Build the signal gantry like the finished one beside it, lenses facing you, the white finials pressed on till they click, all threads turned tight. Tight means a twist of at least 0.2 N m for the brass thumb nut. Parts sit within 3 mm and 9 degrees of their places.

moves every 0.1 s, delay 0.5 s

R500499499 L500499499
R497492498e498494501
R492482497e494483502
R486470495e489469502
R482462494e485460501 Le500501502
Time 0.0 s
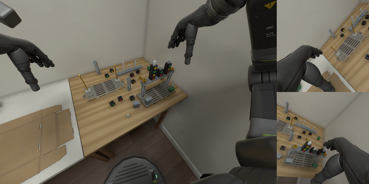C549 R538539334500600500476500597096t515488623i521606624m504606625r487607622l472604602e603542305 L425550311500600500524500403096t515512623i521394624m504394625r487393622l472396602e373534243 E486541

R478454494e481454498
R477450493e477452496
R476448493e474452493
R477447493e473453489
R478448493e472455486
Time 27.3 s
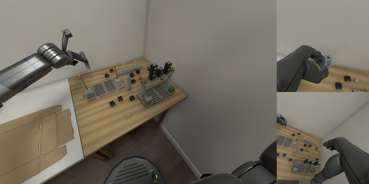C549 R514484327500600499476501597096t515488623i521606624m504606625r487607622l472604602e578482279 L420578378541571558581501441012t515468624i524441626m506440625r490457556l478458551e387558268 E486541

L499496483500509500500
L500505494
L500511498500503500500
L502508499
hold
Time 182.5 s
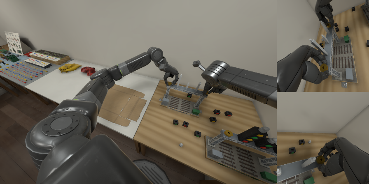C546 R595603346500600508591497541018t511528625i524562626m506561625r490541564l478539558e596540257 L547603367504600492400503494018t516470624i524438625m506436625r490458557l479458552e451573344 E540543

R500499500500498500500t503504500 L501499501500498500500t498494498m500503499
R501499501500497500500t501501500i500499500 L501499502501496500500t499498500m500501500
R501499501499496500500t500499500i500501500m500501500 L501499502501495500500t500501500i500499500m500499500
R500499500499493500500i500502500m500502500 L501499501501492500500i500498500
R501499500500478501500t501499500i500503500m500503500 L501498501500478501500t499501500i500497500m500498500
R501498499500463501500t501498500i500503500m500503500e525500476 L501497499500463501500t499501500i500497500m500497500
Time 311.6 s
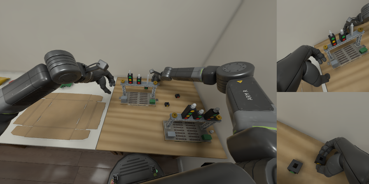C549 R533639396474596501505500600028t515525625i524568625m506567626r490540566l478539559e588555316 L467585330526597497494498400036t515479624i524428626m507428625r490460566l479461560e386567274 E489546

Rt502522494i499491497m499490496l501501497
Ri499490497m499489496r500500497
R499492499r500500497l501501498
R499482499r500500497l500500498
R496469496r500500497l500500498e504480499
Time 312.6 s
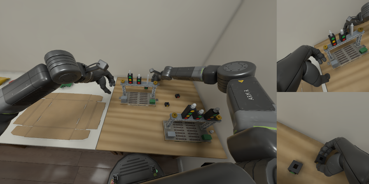C549 R533637396474596502505500600021t516528624i524564625m506564626r490540561l479540555e589554316 L467585330526597497494498400036t515479624i524428626m507428625r490460566l479461560e386567274 E489546

R477449482499499500500
R477450482
R476450481r500502499e495474496
R476452480e492472496
R475451480
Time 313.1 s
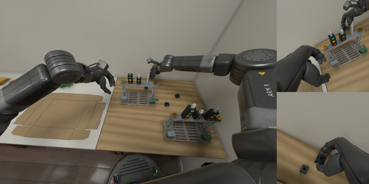C549 R526614390474596502506499600021t516528624i524564625m506564626r490541558l478541553e592541314 L467585330526597497494498400036t515479624i524428626m507428625r490460566l479461560e386567274 E489546

R475453480
R472455478
R469459475
R465470472500499500500e480479499
R462483470e474481501
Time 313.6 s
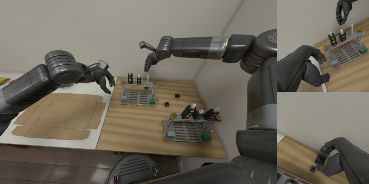C549 R514589381473596501505500600021t516528624i524564625m506564626r490543556l478542551e591527312 L466585330526597497494498400036t515479624i524428626m507428625r490460566l479461560e386567274 E489546

R467500474
R479513483
R491520492
R499520498
R501514499
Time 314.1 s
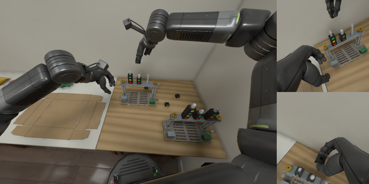C549 R499568370473596501504500600021t516528624i524564625m506564626r490543556l478542551e583516311 L467585330526597497494498400036t515479624i524428626m507428625r490460566l479461560e386567274 E489546

hold
hold
Rt501521494
hold
hold
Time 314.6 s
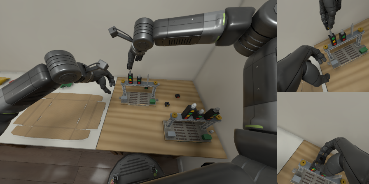C549 R489574362474596501504500600021t516528624i524564625m506564626r490543556l478542551e577516313 L467585330526597497494498400036t515479624i524428626m507428625r490460566l479461560e386567274 E489546

hold
R501499499
R502500500
hold
R501499499
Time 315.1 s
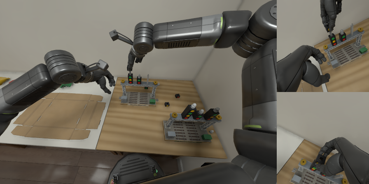C549 R489575362474596501504500600021t515528625i524564625m506564626r490543556l478542551e577516313 L467585330526597497494499400036t515479624i524428626m507428625r490460566l479461560e386567274 E489546

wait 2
R500500499499500500500
R499501499498499500500
R499502499
R500503498
R500504499500500501500
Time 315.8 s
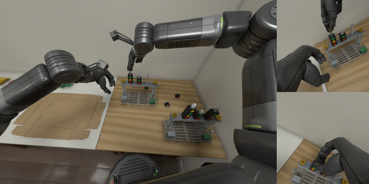C549 R490576362474596501504500600021t515528625i524564625m506564626r490543556l478542551e577517313 L467585330526597497494498400036t515479624i524428626m507428625r490460566l479461560e386567274 E489546

R501505499
R501505499
R500505499
R500505499e497500501
R500506499
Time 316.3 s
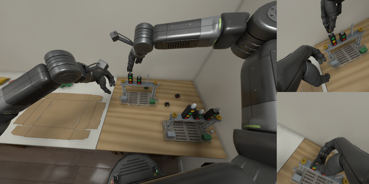C549 R489577362474596499503502600021t515528625i524564625m506564626r490543556l478542551e577517314 L467585330526597497494498400036t515479624i524428626m507428625r490460566l479461560e386567274 E489546

R501505499
R501505498
R500504499
R500505499
R500505499
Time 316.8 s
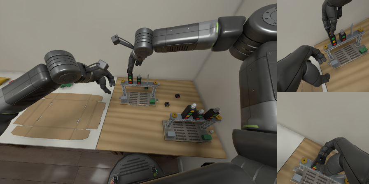C549 R489580362473596499503502600021t515528625i524564625m506564626r490543556l478542551e577519314 L467585330526597497494498400036t515479624i524428626m507428625r490460566l479461560e386567274 E489546

R501505499
R501503499
hold
hold
Rt500513497i499494499m500494498
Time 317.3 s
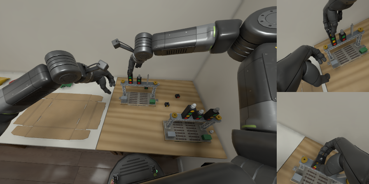C549 R489584362473596499503502600021t515528625i524564625m506564626r490543556l478542551e576520315 L467585330526597497494498400036t515479624i524428626m507428625r490460566l479461560e386567274 E489546

R500499499t500502500i500499500m500499500
Rt500499500i500501500m500501500
R500499499t500499500i500502500m500502500
Rt500499500i500502500m500502500
R500497499t500498500i500503500m500502500
R500488499t500493500i500506500m500507500r500498502l500499502
R501476500t500495499m500506499r500499504l500499503
R503463501500500498500r500497504l501498506e501483492
R508458503500500497500r500499506e501480490
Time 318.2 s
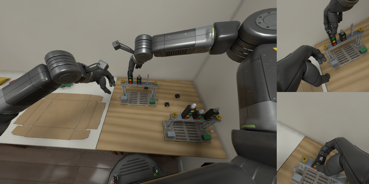C549 R489585362473596499503502600026t515525625i524566626m506566626r490543556l478542551e576521315 L467585330526597497494498400036t515479624i524428626m507428625r490460566l479461560e386567274 E489546

R522467511500500496500t500501500r500499503l500500503
R538484521500500496500r500500502l500500502
R547503527500501495500r500500502l500500502
R545518525500501495500e522513497
R540530522500500496500r500500502e518515499
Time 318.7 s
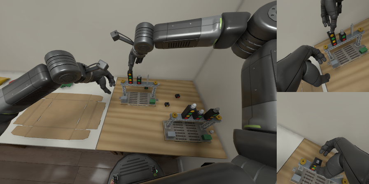C549 R490574363474597498503502600037t515520624i524572626m506573625r490541560l478540555e577517314 L467585330526597497494498400036t515479624i524428626m507428625r490460566l479461560e386567274 E489546

R536537520501500496500r500500502l501500501e515518501
R534540518501500495500e513520502
R532542517501501495500e510521503
R532543518500501496500e507521504
R530543517500500496500e505520504
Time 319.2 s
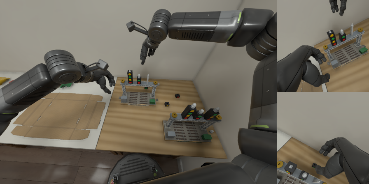C549 R509573374482598498504502600037t515521624i524573626m506573625r490540564l478540559e585517310 L466584330526597497494498400036t515479624i524428626m507428625r490460566l479461560e386567274 E489546

R529543516501500496500e503519504
R528545515501500495500
R527545515501501495500
R526544515501501496500
R523541512500500496500
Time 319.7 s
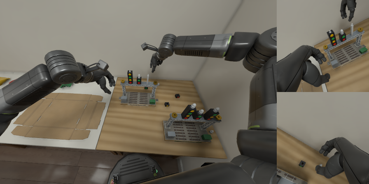C549 R526595384489599499504502600037t515521624i524573626m506573625r490540566l479540560e592528312 L467585330526597497494498400036t515479624i524428626m507428625r490460566l479461560e386567274 E489546

R518535510500500497500e498526504
R511528506501500498500
R506523502
R502511500
R500503500
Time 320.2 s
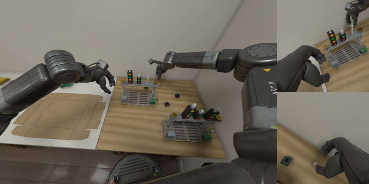C549 R541618392497600499505501600037t515521624i524573626m506573625r490540566l479540560e592538314 L467584330526597497494498400036t515479624i524428626m507428625r490460566l479461560e386567274 E489546

hold
hold
hold
hold
hold
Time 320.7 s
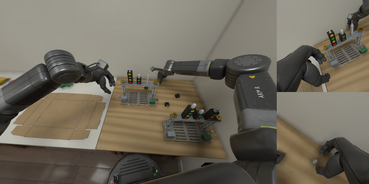C549 R545630395499600500505500600037t515521624i524573626m506573625r490540566l479540560e591548315 L467584330526597497494498400036t515479624i524428626m507428625r490460566l479461560e386567274 E489546

R499498498
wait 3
R500507500t500505500i500494499m500496500
R500516500500500499500
R500522499i500494500m500495500
R500519499t500504500i500496500m500495500
R500515499t500504500i500496500m500496500
R499509499i500495500m500495500
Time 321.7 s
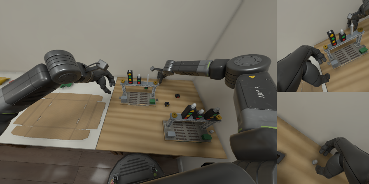C549 R545630395499600500505500600036t515521624i524572626m506573625r490540566l479540560e591548315 L467585330526597497494498400036t515479624i524428626m507428625r490460566l479461560e386567274 E489546

R500504499t500504500i500496500m500495500
Rt500504500i500496500m500495500
Rt499504500i500495500m500495500
Rt499504500i500495500m500495500
Rt500504500i500495500m500495500
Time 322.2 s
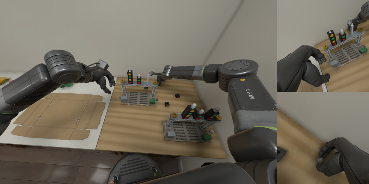C549 R545639395500600500505500600021t515528624i524564625m506565625r490540566l479540560e589553316 L467585330526597497494498400036t515479624i524428626m507428625r490460566l479461560e386567274 E489546

Rt500499500i499500500m500495500
Rt501506498i499497499m500499499
Rt501512496i498495498m500497497r500500497l500500498
Ri499495498
Rr500500497l501500497
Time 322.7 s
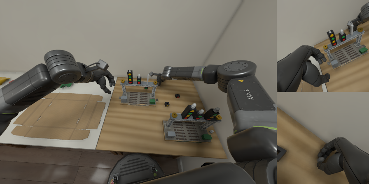C549 R545640395500600500505500600010t515533625i524557626m506558625r490540566l479540560e589554316 L467584330526597497494498400036t515479624i524428626m507428625r490460566l479461560e386567274 E489546

Ri499494498m500496498r500500497
R499492498m500495498l501500498
R499481498t502511497r500500497l500500498e503488499
R497466497500496500500l500500498e507480497
R492455495500490500500r499500497l500500498e511476494
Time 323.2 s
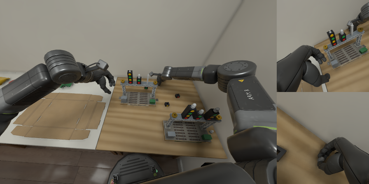C549 R545640395500600500505500600008t514534624i524557625m506557625r490540563l479540558e589554316 L467585330526597497494498400036t515479624i524428626m507428625r490460566l479461560e386567274 E489546

R487448492500486500500i498493498l500500498e512473492
R484444490500484500500t501512497r500501498l500501498e511474492
R482443489500483500500l500501498e510474491
R481444488500482500500t502514496i499492497m499494498r500501499e507478493
R478443487500482500500r499501499l500501499e503477493
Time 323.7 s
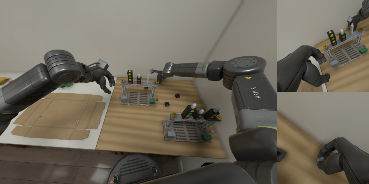C549 R544631394500600500501500600008t515534624i524557626m507557625r491540560l479540554e590549315 L467584330526597497494498400036t515479624i524428626m507428625r490460566l479461560e386567274 E489546

R477446486499483500500r499501499
R473447484499483500500r500501499l500501499
R469450482500482500500
R464458479500482500500
R459468475500483500500e486487504
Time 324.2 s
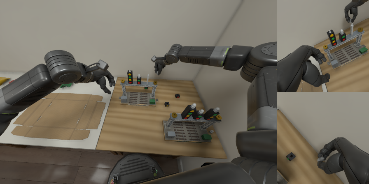C549 R536603389500600501472499596007t514535624i524557626m506557625r490541557l479541552e596536311 L466585330526597497494498400036t515479624i524428626m507428625r490460566l479461560e386567274 E489546

R453477472500483500500e482488506
R449485470500483500500e479491508
R449491470499483500500e476495510
R450491471500483500500e475496510
R459492476500485501500e479498508
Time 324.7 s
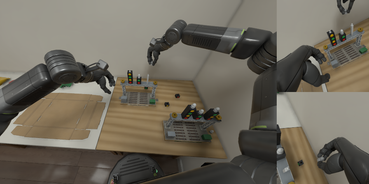C549 R520580381500600500445500583007t514535624i524557626m506556625r490542556l478542551e595528310 L467585330526597497494498400036t515479624i524428626m507428625r490460566l479461560e386567274 E489546

R470495481500488501500
R482503488500491501500
R493511495
R499513499
hold
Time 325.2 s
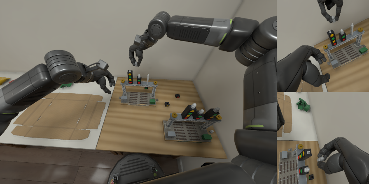C549 R495573366501600501422500563007t514535624i524557626m506556625r490542556l478542551e585524313 L467585330526597497494498400036t515479624i524428626m507428625r490460566l479461560e386567274 E489546

R501501499
R501499499500500500500
hold
hold
hold
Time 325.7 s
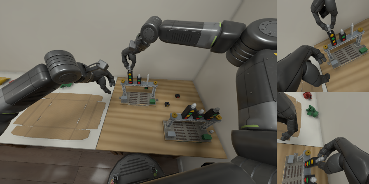C549 R489577362500600500416500554007t514535624i524557626m506556625r490542556l478542551e580525316 L467585330526597497494498400036t515479624i524428626m507428625r490460566l479461560e386567274 E489546

R500500499
R500501498
R501503498
R501504499500500501500
R501505499
R500505499500500500500
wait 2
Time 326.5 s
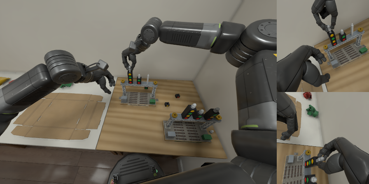C549 R489577362500600500416500555007t514535624i524557626m506556625r490542556l478542551e580526316 L467585330526597497494498400036t515479624i524428626m507428625r490460566l479461560e386567274 E489546

Rt502512496m500496498r499501500
R500499499t501505498i499496499m500498499r500501500
Rt500499500i500501500m500501500r500499500
R500498499t500499500r500499500
Rt500499500i500502500m500502500
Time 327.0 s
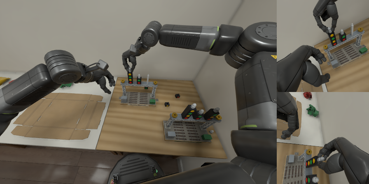C549 R489580362499600500416499555007t514535624i525557626m506556625r490542556l478542551e581527316 L467585330526597497494498400036t515479624i524428626m507428625r490460566l479461560e386567274 E489546

R500497499t500498500i500502500m500502500
R500490499t500496500i500504500m500504500
R500480499t501495500i499507500m500507500r500499502l500498504
R500469499t501497500r500499506l500499503e497488497
R500462499i499503500r500499505l501498506e496485496
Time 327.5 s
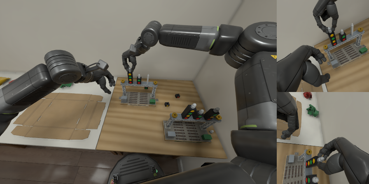C549 R489579362499600500416500555010t514533624i525558626m506557625r490542556l478542551e581527316 L467585330526597497494498400036t515479624i524428626m507428625r490460566l479461560e386567274 E489546

R501459499l501499503e496483495
R501462499r500501504l500500503
R501476499l500500502
Rm501500500
R500498499r500500502l500500502
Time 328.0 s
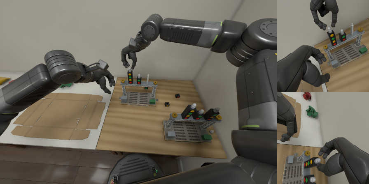C549 R489573362499600500416500555021t515528624i524565626m506564625r490541558l478540553e580524315 L467585330526597497494498400036t515479624i524428626m507428625r490460566l479461560e386567274 E489546

hold
Rr500499501l501500501
Rt504502500i501504500m500501501
Rt527513497i502525500m500513504r500499507l500500501
Rt546532485i503548494m500536504r498507532l499500516
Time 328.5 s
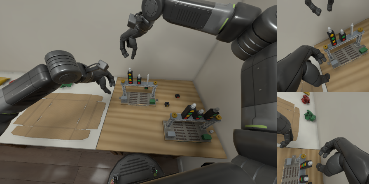C549 R489559363499600500416499555022t515528624i524566626m506565625r490541564l478540558e579519314 L467585330526597497494498400036t515479624i524428626m507428625r490460566l479461560e386567274 E489546

Rt546549469i502566475m499564492r494547553l493520540
Rt521557458i501550474m498571475r490591533l483563537
Rt495547463i500525482r492590502l481577511
Rt487527478i500508493m498521483r500555481
Rt492509493i499495504m499503496l497522488
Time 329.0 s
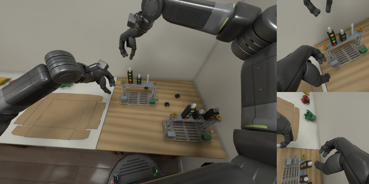C549 R489559362499600500416499555027t532535624i525581627m507573628r490539570l479539560e579519314 L467585330526597497494498400036t515479624i524428626m507428625r490460566l479461560e386567274 E489546

Rt498496506i498460519m500475516r502495504l500503498
Rt498482517i495416504m500420516r504447518l503481511
Rt487472523i495412462m501395477r507405492l512437506
Rt479472518i496446445m501422441r507413451l517424474
Rt480482511i499486460r505454443l512446453
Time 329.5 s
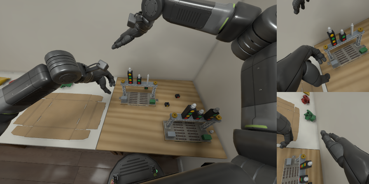C549 R489559362499600500416499555029t559602575i527640601m505651605r482637605l460615592e579519314 L467585330526597497494498400036t515479624i524428626m507428625r490460566l479461560e386567274 E489546

Rt489490504m500497475l508483459
Rt497496500i500501496m500500494l503500482
Rt499497501m500500498r500501494
R501504499501497501500t499498501l500501498
R502513499503490502500t499498500r500501496
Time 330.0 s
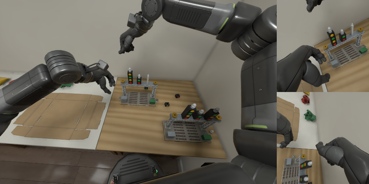C549 R489559362499600500416499555000t542573600i521541571m505540578r490538582l473542584e579519314 L467585330526597497494498400036t515479624i524428626m507428625r490460566l479461560e386567274 E489546

R504520499505485503500r500501499
R505523500505483504500
R504523500505483504500
R504523499505483504500
R504523498506483504500e510525502
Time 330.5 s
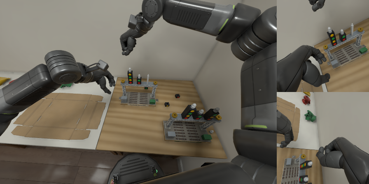C549 R489560362499600501415498552000t535566602i521542564m505540564r490537559l478538555e579520314 L467585330526597497494498400036t515479624i524428626m507428625r490460566l479461560e386567274 E489546

R504524499506483504500e509525501
R503523500505485504500e505523502
R502520500503489503500
R501516499501494501500
hold
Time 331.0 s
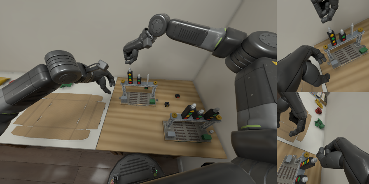C549 R490572363491599509404489524000t535565602i520542564m505540564r490538559l478538554e585532316 L467585330526597497494498400036t515479624i524428626m507428625r490460566l479461560e386567274 E489546

hold
hold
R500500498
R499503498501500500500
R499505498
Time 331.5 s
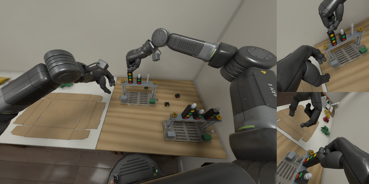C549 R491582363484598512401484504000t535565602i520542564m505540564r490538559l478538554e588542316 L467584330526597497494498400036t515479624i524428626m507428625r490460566l479461560e386566274 E489546

R499505499
R500504499
R500505499
R501505499
R501507499
R501509499
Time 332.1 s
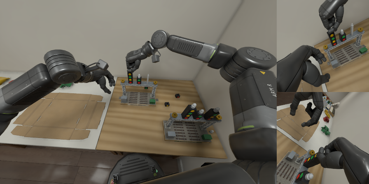C549 R491583363484598513401484504000t535565602i520542564m505540564r490538559l478538554e588543317 L467584330526597497494498400036t515479624i524428626m507428625r490460566l479461560e386566274 E489546

R501511499
R501514499i500499500m500501500
R501516499
R502518499m500500501
R502520499m500500502
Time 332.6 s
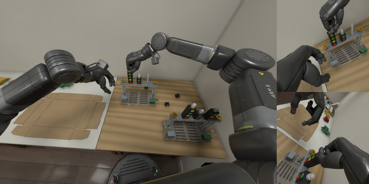C549 R491585363483598513402483504000t535565602i520542563m505540564r490538559l478538554e588544317 L467584330526597497494499400036t515479624i524428626m507428625r490460566l479461560e386567274 E489546

R500500501500500500500 L500500501
hold
Ri500499501m500500502
Rm500499500
hold
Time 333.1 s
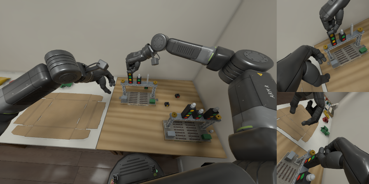C549 R490585364482597514402481504000t535565602i520542563m506541562r490538559l478538554e588545318 L466584331526597497494499400036t515479624i524428626m507428625r490460566l479461560e386567275 E489546

Ri501501501m500500499
hold
R500496500
R500489500
R500486500
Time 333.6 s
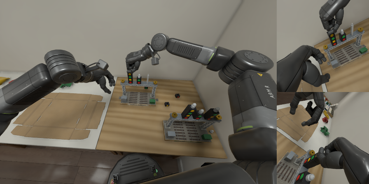C549 R490585363482597514402481504000t535565602i520541563m506540565r490538559l478538554e588545317 L466585330526597497494498400036t515479624i524428626m507428625r490460566l479461560e386567274 E489546

Ri499500500
hold
hold
hold
R499487497 L502495491
R497473494e498485499 L503489482
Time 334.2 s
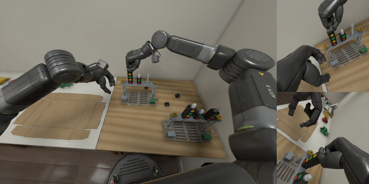C549 R490582363482597514402481504000t535565602i521542564m506540564r490538559l478538554e588544316 L467585330526597497494498400036t515479624i524428626m507428625r490460566l479461560e386567274 E489546

R494458489e497477498 L505483472
R492452485e495474498 L506481466
R490447482e492473498 L508479460e499495503
R488444481e490472497 L508477458e501484504
R487443479e489471496 L508477461
